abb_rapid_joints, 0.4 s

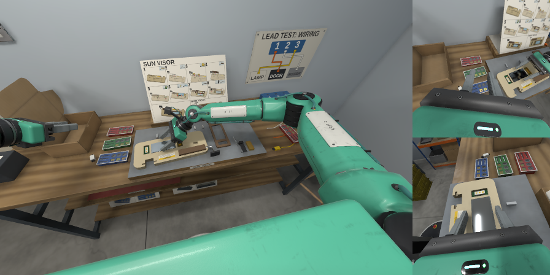R joints 82 25 -98 92 -63 36 -47, 576 95 67, -6 78 -63, 100 8 0, 65. L joints 104 88 -99 127 76 -42 -160, 558 365 240, 73 -34 -59, -42 -91 -1, 30. Torso joints 622. Base. Head -12 48. Camera 132 -14 561, 65 -14 -74, -20 -98 0
T_ROB_R: MoveAbsJ [81.7,24.8,-98.3,92.5,-63.0,35.6,-46.9], vmax, fine, tool0;
T_ROB_R: g_MoveTo 64.8;
T_ROB_L: MoveAbsJ [104.5,88.4,-99.0,127.1,76.4,-42.3,-159.5], vmax, fine, tool0;
T_ROB_L: g_MoveTo 29.9;
Set_torso [621.8];
Set_base [0.0,0.0,0.0];
Set_head [-11.8,47.9];

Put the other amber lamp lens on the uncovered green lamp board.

T_ROB_R: MoveAbsJ [82.7,32.3,-97.4,98.4,-62.7,37.4,-47.1], vmax, fine, tool0;
T_ROB_L: MoveAbsJ [104.5,88.3,-99.0,127.1,76.3,-42.3,-159.5], vmax, fine, tool0;
